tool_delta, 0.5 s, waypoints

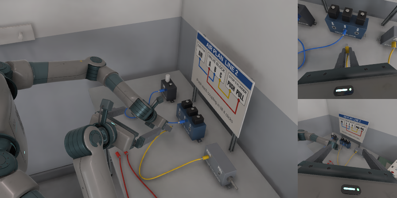R -23 637 664, 48 45 75, 82 9 -57, 128. L 103 1038 1033, 51 79 35, 67 -11 -73, 14. Base. Camera 1118, 1 64 77, 100 -1 0

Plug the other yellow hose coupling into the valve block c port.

R500500500500500500500 L514524532463493520486 B500500500
